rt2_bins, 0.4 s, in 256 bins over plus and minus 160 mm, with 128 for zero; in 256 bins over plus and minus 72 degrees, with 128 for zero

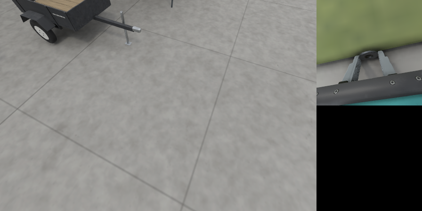R -430 -439 25, -45 -4 -89, -6 100 -1, 42. Base. Camera 2169 1216 1798, 41 24 -88, 50 -87 0

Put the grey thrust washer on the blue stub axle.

0 133 128 136 128 127 128 181 128 128 128
